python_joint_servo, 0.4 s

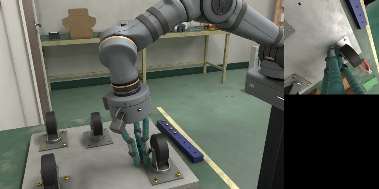R joints -41 38 56 64 -25 82 61, 606 124 827, -16 -3 -99, -97 -17 16, 14. Torso joints 695. Base. Camera 754 651 1215, -26 -90 -36, -96 29 -2
arm.servo_j([-0.718, 0.655, 0.972, 1.126, -0.431, 1.431, 1.057])
arm.gripper.move(0.014)
torso.move(0.695)
base.move(0.000, 0.000, 0.000)

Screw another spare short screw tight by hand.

arm.servo_j([-0.810, 0.858, 0.974, 1.122, -0.309, 1.402, 1.665])
arm.gripper.move(0.000)
